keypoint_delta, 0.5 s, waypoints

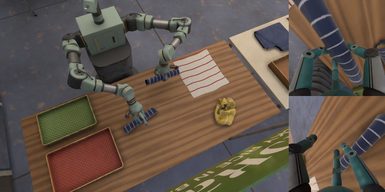R -10 1089 264, 40 72 -56, -43 69 58, 50, tips 0 -64 147, 13 12 155, -15 8 155. L 132 1067 588, 1 100 -3, 41 -3 -91, 45, tips 0 39 148, 19 -18 145, -19 -18 144. Base. Camera 1203, 0 93 37, 100 -1 0

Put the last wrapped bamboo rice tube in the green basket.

R505469494447590574427528602i499500500m500500500 L500499500494500514506499486t500480494i492511495m508512495 B500500500
